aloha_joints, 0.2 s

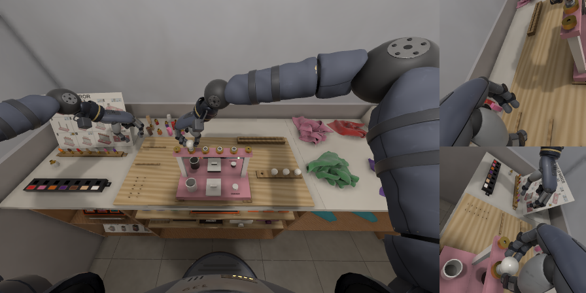R joints 112 12 -113 94 111 -34 0, 492 107 1072, 0 0 -100, 28 96 0, 22, tips 14 28 124, 24 65 125, 6 66 125, -10 43 56, -22 42 50. L joints 107 67 -115 88 121 -50 -43, 563 356 1035, 1 0 -100, -64 77 0, 35, tips 16 -22 124, 23 -72 125, 6 -72 125, -10 -40 66, -21 -39 59. Torso joints 746. Base. Head 0 48. Camera 129 -1 1456, 67 0 -74, 0 -100 0
[1.859, 1.178, -2.012, 1.528, 2.116, -0.875, -0.749, 0.37, 0.016, -0.022, 0.124, 0.023, -0.072, 0.125, 0.006, -0.072, 0.125, -0.010, -0.040, 0.066, -0.021, -0.039, 0.059, 1.947, 0.208, -1.977, 1.632, 1.937, -0.602, 0.000, 0.23, 0.014, 0.028, 0.124, 0.024, 0.065, 0.125, 0.006, 0.066, 0.125, -0.010, 0.043, 0.056, -0.022, 0.042, 0.050, 0.746, 0.000, 0.000, 0.000, 0.001, 0.837]

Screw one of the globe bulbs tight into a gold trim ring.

[1.858, 1.176, -2.012, 1.525, 2.118, -0.876, -0.752, 0.37, 0.015, -0.022, 0.124, 0.023, -0.072, 0.125, 0.006, -0.071, 0.125, -0.010, -0.040, 0.065, -0.021, -0.039, 0.059, 2.139, 0.101, -2.175, 1.718, 1.746, -0.446, 0.587, 0.08, 0.015, 0.043, 0.120, 0.023, 0.059, 0.123, 0.006, 0.059, 0.123, -0.010, 0.044, 0.056, -0.022, 0.042, 0.050, 0.745, 0.000, 0.000, 0.000, 0.001, 0.837]
